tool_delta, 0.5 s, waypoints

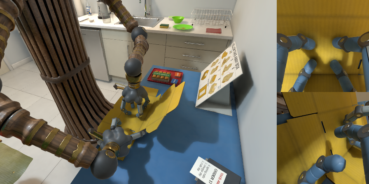R -103 610 454, 6 56 83, 97 -22 9, 195, tips 0 -123 174, 45 0 179, -24 108 175, 26 0 113. L -37 610 602, -1 100 2, -40 -2 92, 53, tips 0 39 177, 34 0 176, 0 -33 175, -36 0 176. Base. Camera 1408, -2 62 78, 100 3 0

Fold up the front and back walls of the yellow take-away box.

R497500505495500495500t500506504i501500500m501497501r500500500 L500499514502500500504t500500501i503500502m500495502r497500502 B500500500
